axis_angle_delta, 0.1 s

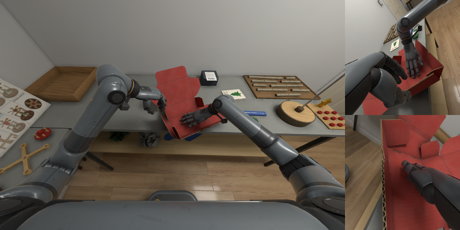R 516 -157 773, -3 -1 -100, 14 99 -2, 28, tips 59 103 74, 33 142 97, 6 153 101, -22 144 97. L 461 69 982, 3 -8 -100, -45 89 -8, 26, tips 17 -25 123, 25 -68 125, 6 -68 124, -14 -68 121. Base. Head 0 52. Camera 122 -2 1370, 62 0 -78, 0 -100 0

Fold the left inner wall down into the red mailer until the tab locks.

right position: -0.7 0.0 -1.8; rotation: -0.90 0.41 0.17 7.1; gripper: 1.3; thumb: 0.0 0.0 0.0; index: 0.0 0.0 0.0; middle: 0.0 -2.1 1.8; ring: 0.0 0.1 0.0
left position: 0.4 -0.2 -0.1; rotation: -0.92 0.39 0.06 0.3; gripper: 3.5; thumb: 0.0 0.5 0.0; index: 0.1 -0.5 0.0; middle: 0.0 -0.4 0.0; ring: -0.1 -0.4 0.0
base: 0.0 0.0 0.0
head: -0.1 -0.1
